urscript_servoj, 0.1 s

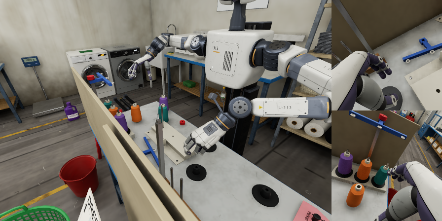R joints 35 93 -31 140 -126 57 -104, 459 -302 238, 25 22 -94, 96 -19 21, 96, tips 15 -12 123, 21 106 124, 4 106 125, -13 107 122, -28 104 102. L joints 63 70 -79 122 45 -45 67, 514 215 98, 6 -30 -95, -99 8 -9, 40, tips 15 -19 124, 24 -75 125, 6 -75 126, -10 -40 66, -21 -39 59. Torso joints 657. Camera 857 555 535, -48 -73 -49, -82 57 -4
servoj([0.6026, 1.6156, -0.5347, 2.4392, -2.1976, 0.9913, -1.8238]) # right
rq_move(0) # right
set_thumb([0.015, -0.012, 0.123]) # right
set_index([0.021, 0.106, 0.124]) # right
set_middle([0.004, 0.106, 0.125]) # right
set_ring([-0.013, 0.107, 0.122]) # right
set_little([-0.028, 0.104, 0.102]) # right
servoj([1.0984, 1.2135, -1.3826, 2.1363, 0.7905, -0.7901, 1.1711]) # left
rq_move(149) # left
set_thumb([0.015, -0.019, 0.124]) # left
set_index([0.024, -0.075, 0.125]) # left
set_middle([0.006, -0.075, 0.126]) # left
set_ring([-0.010, -0.040, 0.066]) # left
set_little([-0.021, -0.039, 0.059]) # left
set_torso([0.657])

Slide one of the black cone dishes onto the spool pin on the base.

servoj([0.6025, 1.6144, -0.5345, 2.4389, -2.1979, 0.9932, -1.8246]) # right
servoj([1.0092, 1.2687, -1.3945, 2.0453, 0.7703, -0.6179, 1.1775]) # left
set_thumb([0.015, -0.020, 0.124]) # left
set_index([0.024, -0.074, 0.126]) # left
set_middle([0.007, -0.074, 0.126]) # left
